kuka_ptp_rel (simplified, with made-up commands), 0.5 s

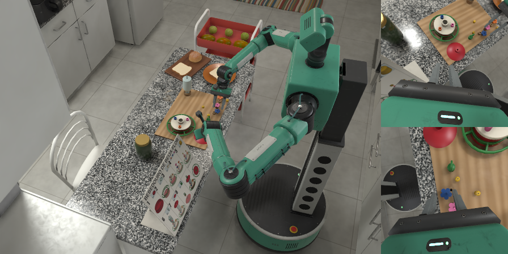R joints 50 51 -79 108 -109 57 -30, 495 -164 68, 5 41 -91, 99 -11 0, 41. L joints 79 62 -101 125 -119 42 20, 510 182 201, 35 -45 -82, -79 -62 1, 22. Torso joints 714. Base. Camera 212 1365 1647, 19 -63 -75, -96 -27 -1

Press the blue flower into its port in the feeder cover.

R: PTP_REL {A1 -4.43, A2 -0.38, A3 1.97, A4 2.39, A5 -13.13, A6 -1.60, A7 24.06}
